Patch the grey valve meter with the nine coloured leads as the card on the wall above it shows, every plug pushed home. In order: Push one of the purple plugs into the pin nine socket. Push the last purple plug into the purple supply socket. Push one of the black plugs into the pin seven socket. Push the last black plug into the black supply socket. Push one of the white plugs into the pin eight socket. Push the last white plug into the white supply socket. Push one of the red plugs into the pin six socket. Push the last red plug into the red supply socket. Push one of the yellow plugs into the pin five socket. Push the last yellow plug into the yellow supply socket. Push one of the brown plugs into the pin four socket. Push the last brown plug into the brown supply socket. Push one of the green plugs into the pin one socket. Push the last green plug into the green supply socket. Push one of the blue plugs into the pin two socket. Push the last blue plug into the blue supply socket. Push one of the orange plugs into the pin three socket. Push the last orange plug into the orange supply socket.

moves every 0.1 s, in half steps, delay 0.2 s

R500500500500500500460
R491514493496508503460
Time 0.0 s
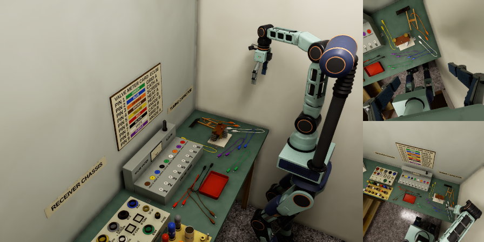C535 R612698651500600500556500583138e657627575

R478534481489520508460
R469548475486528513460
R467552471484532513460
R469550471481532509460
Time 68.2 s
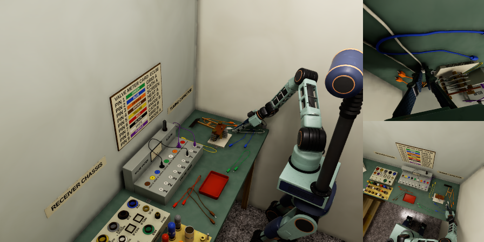C535 R593800666431571515478500402010e662678611

Re433488498
Re430492496
Re428496494
Re426500493
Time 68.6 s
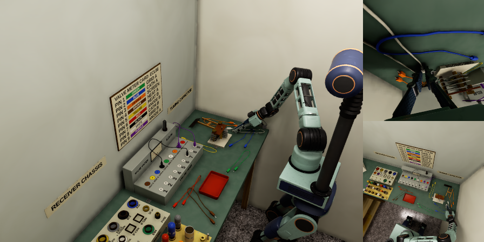C535 R593800666431570516478500402010e653676611

Re428504492
Re425510491
R500504500e427514490
Re427518488
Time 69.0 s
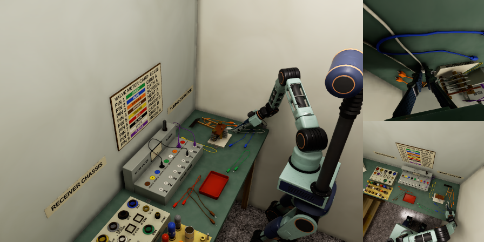C535 R593800666431571515478500402010e634676609

R500494500e436512485
R498470500501498496500e464486478
R500442500507494493500e482456469
R502416498512488488500e488434455
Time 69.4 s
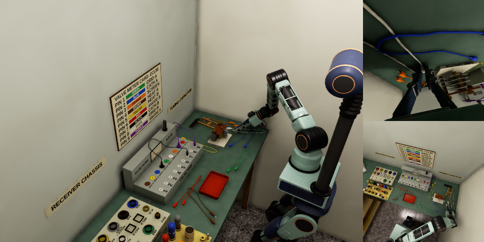C535 R593799666431571515478500402010e622677606

R504400497515482483500e490424443
R504392499517478481500e491424437
R504392499517476481500
R504392499515476481500
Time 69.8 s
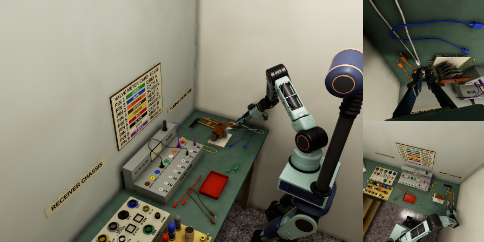C535 R593780666437576516488511401010e620661594

R506392499515476481500
R506390499515476481500
R506392499515476483500
R506394499513474483500
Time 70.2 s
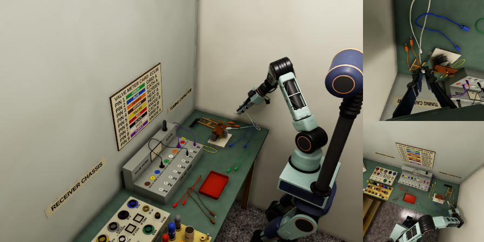C535 R594759666445582515506522403010e620651584

R508392501513474483500e507472456
R508394499513474483500e506478462
R506392499513474483500
R506390501511474484500
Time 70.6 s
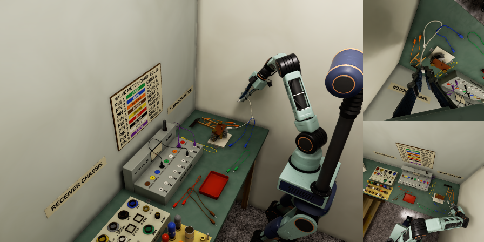C535 R596736665453587515527530409010e622643573

R506392501512474486500
R506394499512472488500
R508394499512472488500
R508394497510474488500
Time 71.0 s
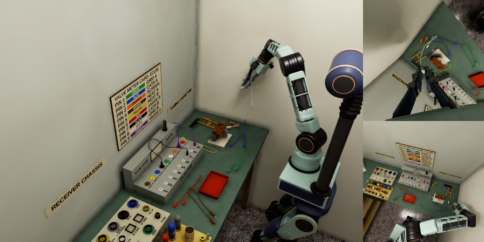C535 R598712665461591515548534419010e624639567

R505392493510472488500
R499392484510472488500
R494400468510472490500
R485410450510472490500
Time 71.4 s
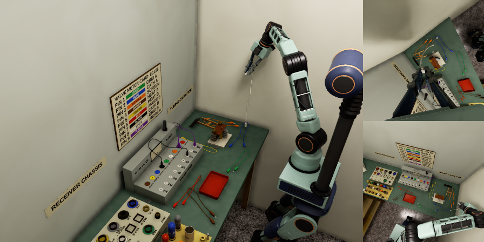C535 R599688664467593516566535434010e627638566

R475426429508470490500
R466450412509470492500
R461476405509472492500
R460496401509472492500
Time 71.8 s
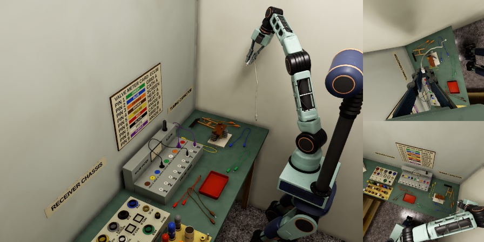C535 R595668651472594516583533455010e630634557

R458512400509472494500
R458522402509472494500
R463528403510472496500
R461536405510472496500
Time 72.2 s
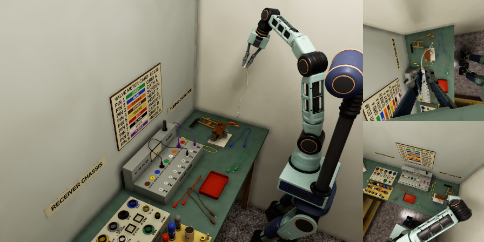C535 R586668630473594518592531475010e643628540

R465544407510472496500
R469556414510472498500
R474570421510470498500e565504487
R482582434510472500500
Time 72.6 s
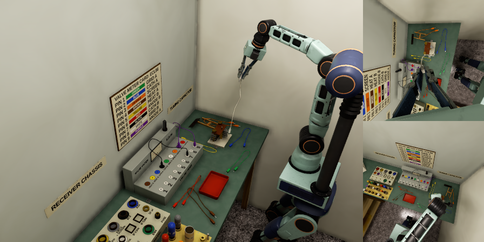C535 R578676610472594520596529498010e659627533

R487592449510472500500
R494600465512472500500
R492600479513474502500
R481604485513474502500
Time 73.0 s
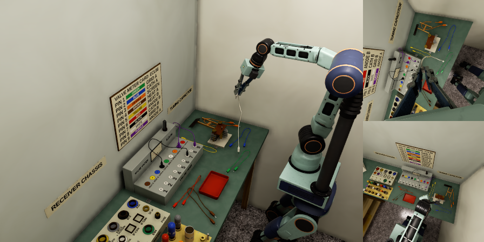C535 R574695597468592522594528520010e669628531

R463602488514472502500
R446592491514472502500
R432584494515474503500
R422574495517474505500
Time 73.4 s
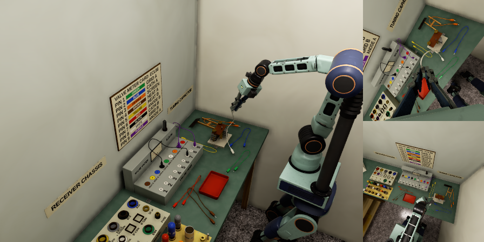C535 R570714594463590524588526539010e667628532

R412568497517474505500
R409560500517476505500
R405556502519476507500
R405558502519476507500
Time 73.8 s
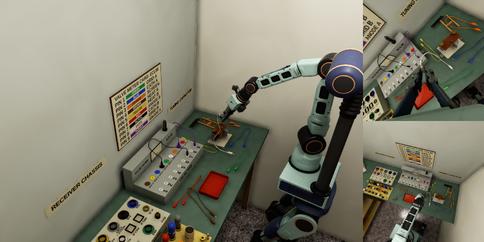C535 R553731593456586526578522559010e648627535

R409560504519476507500
R413566503519476507500
R419574502521476506500
R431582500521478506500
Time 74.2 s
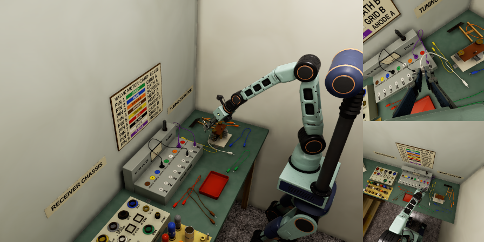C535 R531746594448580530564513576010e622632541

R445588499519480507500
R465586500517482505500
R484572499513488504500
R494552499507494503500
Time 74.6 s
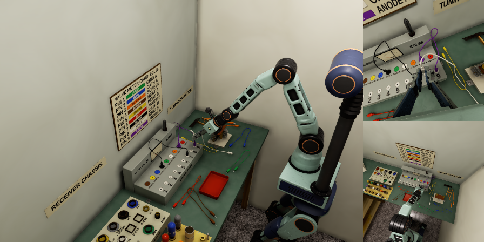C535 R518764594440573533551503586010e605642552

R498532500
R500516502
R500508502
hold
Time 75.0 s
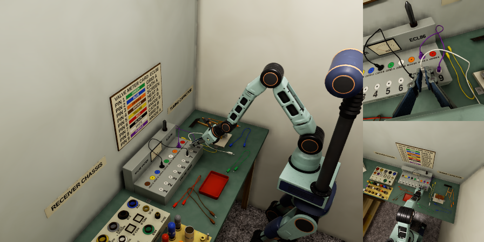C535 R517774594438571534547499588010e600647555

hold
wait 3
R500504500
R500508500
R500512502
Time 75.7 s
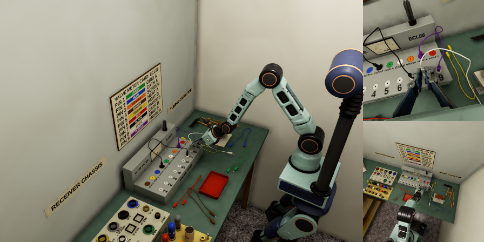C535 R517775594438571534547499588010e599648556

R500514502
R500514500
R500512498
R500510500
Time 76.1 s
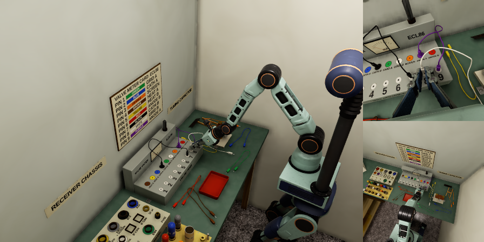C535 R517777594438571534547499588010e598649557

R500508500
hold
R500506500
hold
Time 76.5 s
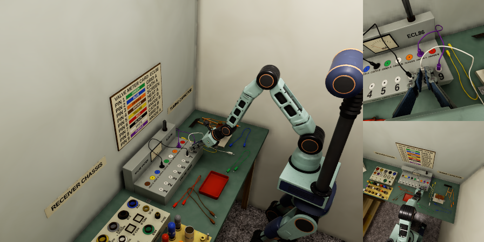C535 R517779594437570534547499588010e597650558

hold
R500514500
R500522500498500498500
R500528500
R500530500
R498530500
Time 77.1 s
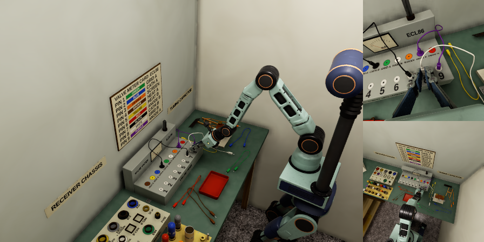C535 R517780594437570534547500588010e596652559

hold
R498526500497500494500
R498526500496500490500
R498526502494500489500
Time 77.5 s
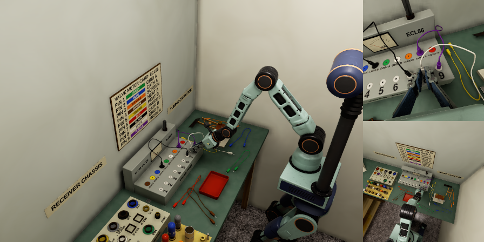C535 R517781594436569534547500588010e595653559

R498524502
R498516500497500494500
R500506500500500498500
R500500500500500500500
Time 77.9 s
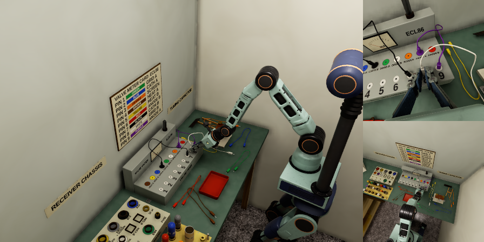C535 R517781594438571533547500588010e595652559

R500496500
R500494500500500502500
hold
hold
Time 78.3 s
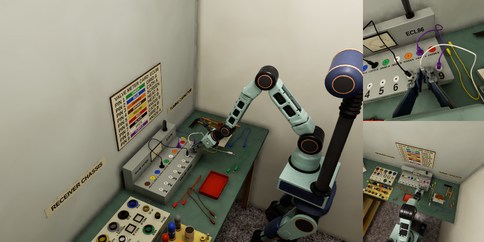C535 R517781594438571533547500588010e596652559

R500494500500500500512
hold
hold
hold
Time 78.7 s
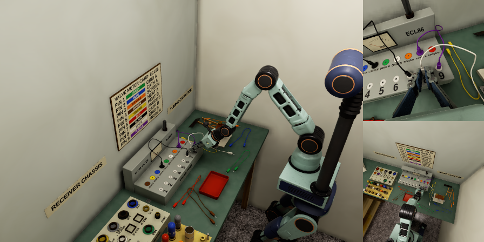C535 R517781594438571533547500588010e596651559

hold
hold
R504500497
R519482491
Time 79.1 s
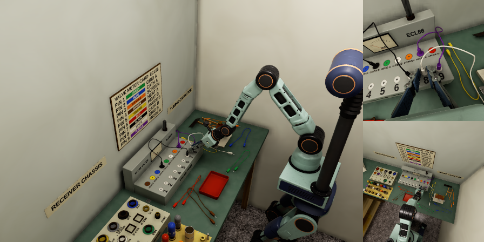C535 R517780594438571533547500588023e596651558

R536464484502500498500
R544454484500498486500
R543456488497498472500
R542460497494498465500
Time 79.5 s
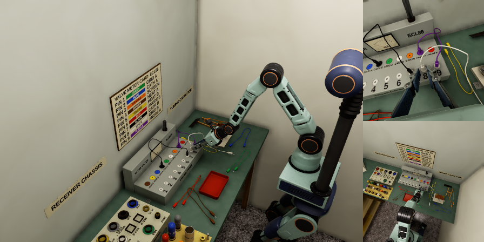C535 R522775592439572533547499588023e600647556

R540464499493498463500
R542468507491498463500
R541470513491496461500
R545476523493496461500
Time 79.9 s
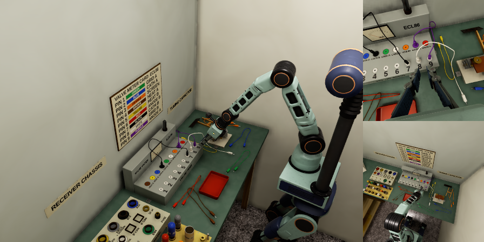C535 R532765591461588528543491590023e608638538

R545480527493496461500
R546486531491496461500
R543492535490496463500
R541498536490496463500
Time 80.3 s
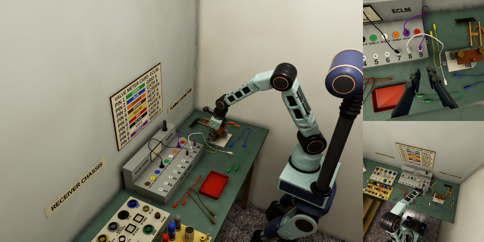C535 R542761596487597520537486592023e605640536

R540504534490496463500
R540514534490496463500
R538524532488496464500
R533534529486496464500
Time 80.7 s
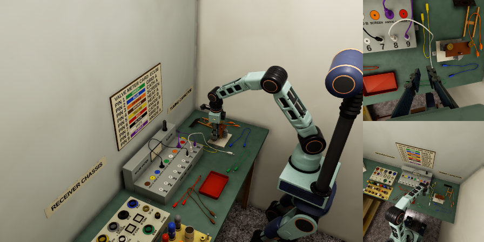C535 R550761603509599513531485594023e598645540

R526542524486496466500
R522550521486494466500
R515554518486496466500
R513558514484496464500
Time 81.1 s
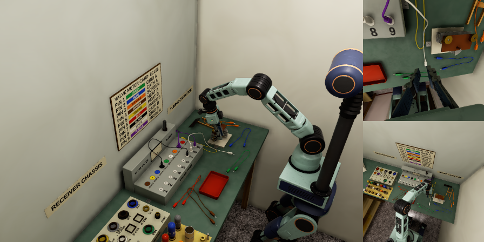C535 R557768608535594503524488596023e586658549

R510560510484496466500
R506558509484498468500
R505558507482498469500
R505554505486498478500
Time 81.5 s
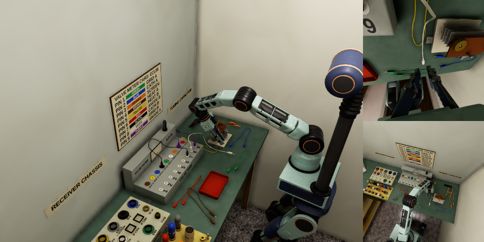C535 R559781611558581494519494598023e574679559

R505542503494498487500
R502522502
R500508502500500498500
hold
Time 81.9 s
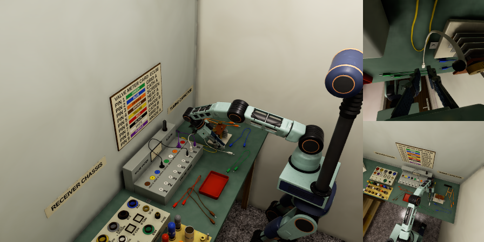C535 R560791612570571488517500599023e570702568

hold
hold
R522508496500508502500
R544518494500516502500e504476501
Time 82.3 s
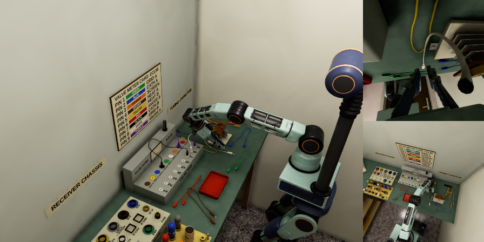C535 R560791612570570488517500598023e570704568

R552526493500518500500e505484503
R544532494500516500500e505494507
R526532497
R510526500
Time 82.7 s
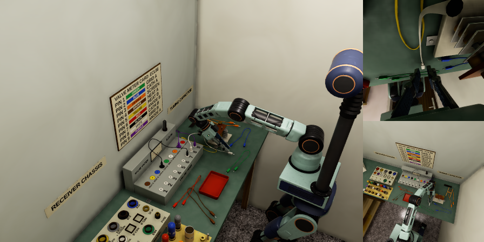C535 R569796611568571481528500596023e571700569

R502514498500500500500
hold
hold
R500504498500500500490
R500504498500500500490
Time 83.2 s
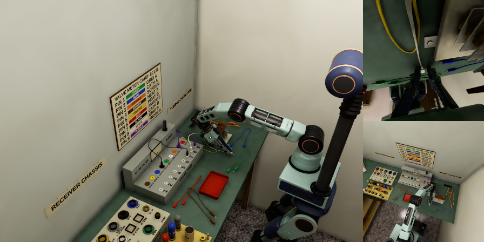C535 R571800611567571479530500595023e571701570

R500504500498500500490
R500504502498500500485
hold
hold
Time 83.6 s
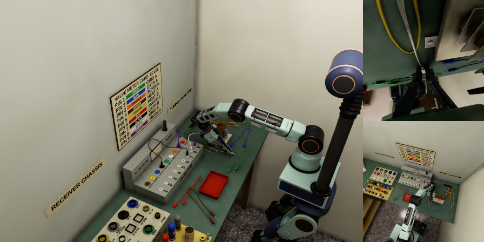C535 R571800611568570479530500595012e571702570

hold
hold
hold
hold
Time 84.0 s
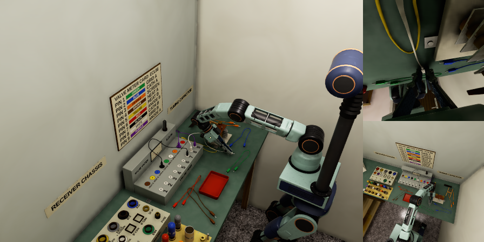C535 R571800611568570478530500595011e572702570

hold
hold
R498478498503500504500
R495450495506500509500
R481424483512500520500
